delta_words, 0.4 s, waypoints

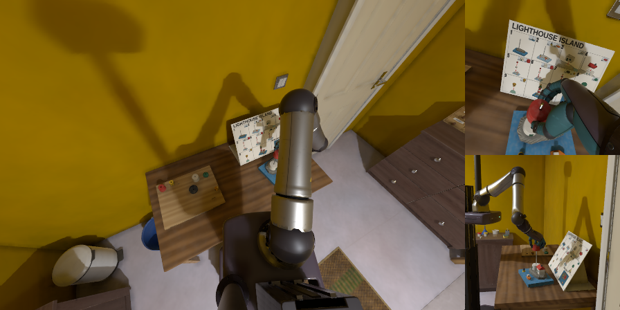R 269 751 525, -36 93 -13, -30 2 96, 41, tips 15 18 124, 24 74 125, 6 74 125, -10 43 56, -22 42 51. Base. Camera 1751, 0 83 56, 100 0 0

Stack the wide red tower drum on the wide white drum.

R down 86 tipaway 0 close 14t501519497i499491499m500491498r500499500l501500501 B500500500
